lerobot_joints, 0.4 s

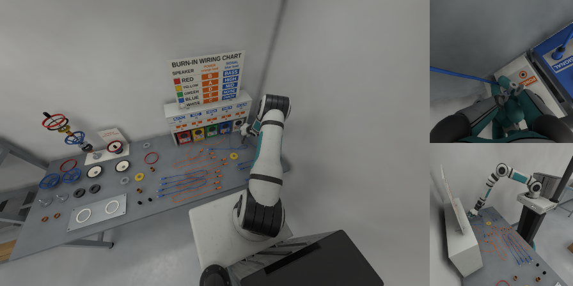R joints 33 63 90 -62 -24 36, 692 -309 46, 69 -2 -72, 72 -2 69, 20, tips 0 34 65, -13 14 88, 6 -5 140, -12 -3 141, 16 4 81. Torso joints 780. Base. Camera 10 161 919, 57 -20 -80, -33 -94 0
{"j1.pos": 33.5, "j2.pos": 63.2, "j3.pos": 89.8, "j4.pos": -62.0, "j5.pos": -24.3, "j6.pos": 35.6, "grip.pos": 13, "thumb_x.pos": 0.0, "thumb_y.pos": 34.0, "thumb_z.pos": 64.7, "index_x.pos": -13.0, "index_y.pos": 13.7, "index_z.pos": 87.6, "middle_x.pos": 5.6, "middle_y.pos": -5.4, "middle_z.pos": 140.3, "ring_x.pos": -11.7, "ring_y.pos": -3.0, "ring_z.pos": 141.3, "little_x.pos": 15.9, "little_y.pos": 3.9, "little_z.pos": 80.6, "t1.pos": 780.0, "forward.pos": 0.0, "left.pos": 0.0, "turn_left.pos": 0.0}

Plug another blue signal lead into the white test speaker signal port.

{"j1.pos": 33.1, "j2.pos": 63.2, "j3.pos": 89.0, "j4.pos": -62.2, "j5.pos": -24.3, "j6.pos": 36.1, "grip.pos": 3, "thumb_x.pos": 0.0, "thumb_y.pos": 31.6, "thumb_z.pos": 94.4, "index_x.pos": 5.9, "index_y.pos": -2.1, "index_z.pos": 23.6, "middle_x.pos": -4.4, "middle_y.pos": 7.6, "middle_z.pos": 143.3, "ring_x.pos": -3.7, "ring_y.pos": 6.2, "ring_z.pos": 144.0, "little_x.pos": -4.7, "little_y.pos": 4.8, "little_z.pos": 19.5, "t1.pos": 780.0, "forward.pos": 0.1, "left.pos": 0.0, "turn_left.pos": 0.0}
